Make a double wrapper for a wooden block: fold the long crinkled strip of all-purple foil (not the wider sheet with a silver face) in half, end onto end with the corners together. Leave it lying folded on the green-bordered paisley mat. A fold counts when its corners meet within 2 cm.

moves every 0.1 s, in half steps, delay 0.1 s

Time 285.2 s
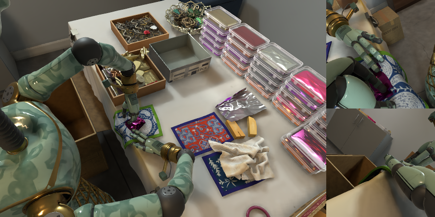C553 R492690341463592513436465569025t547587562i522620581m503629585e508630280 L473677370466594492437484576008t512475604i513446605m506463562e453594365

hold
Li500503500
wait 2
L496502503i500502500
L496500503
Rm499492508 L496496501
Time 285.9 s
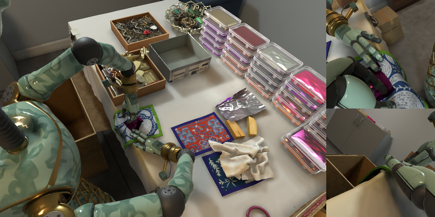C553 R492690342463592513436465569025t547587562i522620581m504629585e508630280 L473677370466594493437483576007t512475604i513447606m506463562e453594365

L498490498
L500482498i499500499
Rm499492508 L500476498i499498500
L500474500
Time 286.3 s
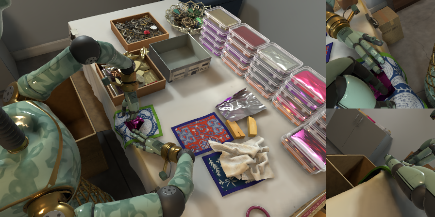C553 R492690342463592513436465569025t547587562i522620581m504629586e508630280 L473674370466594493437483576006t512475604i513448605m506463562e452591363

L506472501500502498500i500498500
L515472504497502494500i500499500
L525474506495504493500
L533476507494506489500
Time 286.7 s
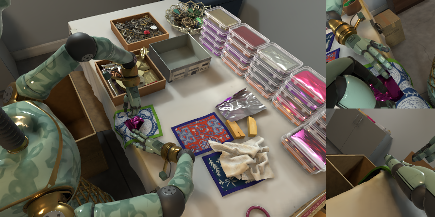C553 R492690342463592513436465569025t547587562i522620581m504629586e508630280 L477668371469595492438487578007t512475604i513447605m506463562e451590364

L537480507494506487500
Rm498492508 L540486510494506487500
L540494512496506486500
L538500512496506488500
